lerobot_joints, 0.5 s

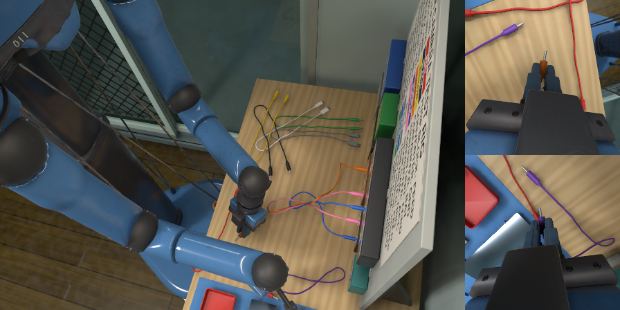R joints 3 10 88 4 -106 -152, 469 -219 102, -13 8 -99, 50 87 0, 11. L joints -38 8 85 20 -89 -81, 368 -99 80, -16 -30 -94, -88 48 0, 11. Torso joints 801. Base. Camera 599 -380 1156, -27 41 -87, 95 28 -16
{"right_j1.pos": 2.8, "right_j2.pos": 9.8, "right_j3.pos": 88.4, "right_j4.pos": 4.3, "right_j5.pos": -105.9, "right_j6.pos": -152.1, "right_grip.pos": 11, "left_j1.pos": -37.5, "left_j2.pos": 8.1, "left_j3.pos": 84.8, "left_j4.pos": 19.5, "left_j5.pos": -89.5, "left_j6.pos": -80.6, "left_grip.pos": 11, "t1.pos": 801.2, "forward.pos": 0.0, "left.pos": 0.0, "turn_left.pos": 0.0}

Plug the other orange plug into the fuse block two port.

{"right_j1.pos": 2.7, "right_j2.pos": 9.8, "right_j3.pos": 88.5, "right_j4.pos": 4.3, "right_j5.pos": -105.9, "right_j6.pos": -152.1, "right_grip.pos": 0, "left_j1.pos": -42.1, "left_j2.pos": -9.4, "left_j3.pos": 112.1, "left_j4.pos": 16.2, "left_j5.pos": -90.7, "left_j6.pos": -51.5, "left_grip.pos": 0, "t1.pos": 801.2, "forward.pos": -0.1, "left.pos": 0.0, "turn_left.pos": 0.0}
